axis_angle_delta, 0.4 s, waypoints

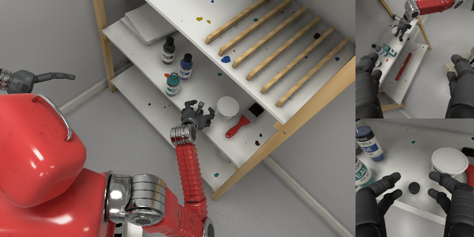R 508 -437 78, 74 -35 -57, -42 -91 0, 50, tips 18 -33 147, 18 34 147, -18 34 147, -18 -34 147. L 392 39 295, 1 -84 -55, -87 27 -42, 126, tips 18 74 147, 18 -74 147, -18 -74 147, -18 74 147. Camera -58 -247 1145, 44 -8 -90, 3 -99 11

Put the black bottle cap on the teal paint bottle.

right position: 1.9 -0.7 -2.9; gripper: 3.8; thumb: 0.0 0.7 -0.1; index: 0.0 -0.9 -0.1; middle: 0.0 -0.9 -0.1; ring: 0.0 0.9 -0.1
